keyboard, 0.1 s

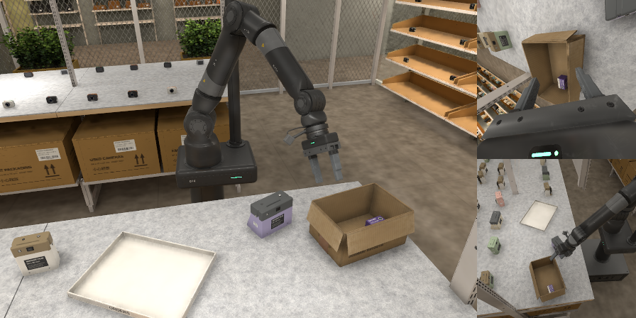R 242 538 834, 21 83 -51, -45 55 71, 74. Camera 718, -1 49 87, 100 3 0

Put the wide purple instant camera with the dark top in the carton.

> a12 w2 e1 j4
